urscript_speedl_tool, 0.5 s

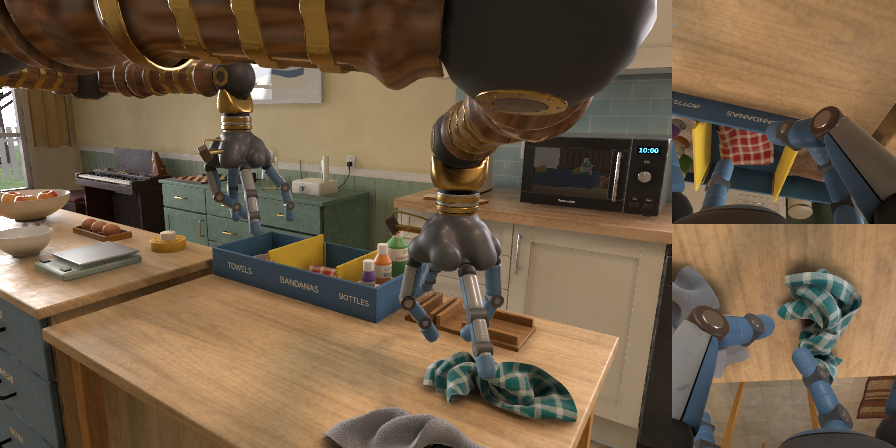R 170 318 673, 0 100 0, 100 0 7, 33, tips 0 -27 179, 146 0 158, 0 26 179, -145 0 158. L -199 217 996, 0 100 0, -92 0 -39, 75, tips 0 -10 164, 125 0 171, 0 -105 179, -52 0 179. Base. Camera 437, 0 23 97, 100 0 0

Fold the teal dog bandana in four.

speedl(in_tool([-0.002, 0.013, 0.051, 0.00, 0.00, 0.37]), a=5) # right
rq_move(212) # right
set_thumb([0.000, 0.000, 0.000]) # right
set_index([0.000, 0.000, 0.000]) # right
set_middle([0.000, 0.000, 0.000]) # right
set_ring([0.000, 0.000, 0.000]) # right
speedl(in_tool([0.000, 0.000, 0.000, 0.00, 0.00, 0.00]), a=5) # left
rq_move(157) # left
set_thumb([0.000, 0.000, 0.000]) # left
set_index([0.000, 0.000, 0.000]) # left
set_middle([0.000, 0.000, 0.000]) # left
set_ring([0.000, 0.000, 0.000]) # left
set_base([0.000, 0.000, 0.000])
